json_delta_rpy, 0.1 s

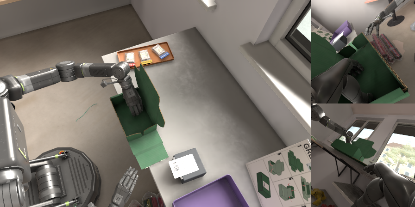R 462 -254 687, 65 54 -53, 41 33 85, 96, tips 15 -12 123, 21 106 124, 4 107 125, -12 107 122, -27 102 104. L 601 59 776, 1 0 -100, -6 100 0, 68, tips 15 -4 124, 20 -90 125, 4 -86 124, -12 -87 121, -27 -89 109. Base. Camera 480 -507 1817, 21 45 -87, 92 -40 1

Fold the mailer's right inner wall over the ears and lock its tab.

{"right": {"position": {"x": 4.7, "y": 1.5, "z": -0.3}, "rotation": {"roll": 0.0, "pitch": -0.1, "yaw": -0.5}}, "left": {"grip": 0.56, "thumb": {"thumb_x": 0.0, "thumb_y": 2.0, "thumb_z": 0.5}, "index": {"index_x": 0.5, "index_y": -1.1, "index_z": 0.4}, "middle": {"middle_x": 0.1, "middle_y": -1.2, "middle_z": 0.7}}}
